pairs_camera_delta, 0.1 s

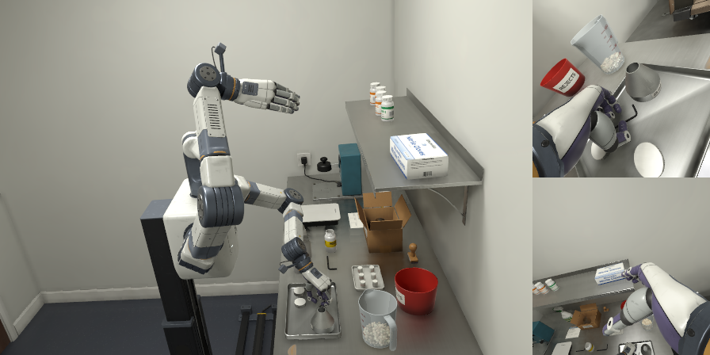R 29 -212 1216, 47 23 85, 88 -2 -48, 96, tips 15 -12 123, 21 106 124, 4 106 125, -13 107 122, -28 104 102. L 195 465 1604, 10 95 30, -79 -11 60, 7, tips 17 -31 106, 18 -63 107, 6 -44 74, -10 -41 63, -22 -39 59. Camera 2007, -11 -91 -40

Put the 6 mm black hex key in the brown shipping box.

R: position x=+0 y=+0 z=+0 | L: position x=+3 y=-23 z=+7 rotation rx=-2.7 ry=-0.3 rz=-7.4 grip=+1 thumb thumb_x=+0 thumb_y=+0 thumb_z=+0 index index_x=+0 index_y=+0 index_z=+0 middle middle_x=+0 middle_y=+0 middle_z=+0 ring ring_x=+0 ring_y=+0 ring_z=+1 little little_x=+1 little_y=+0 little_z=+0
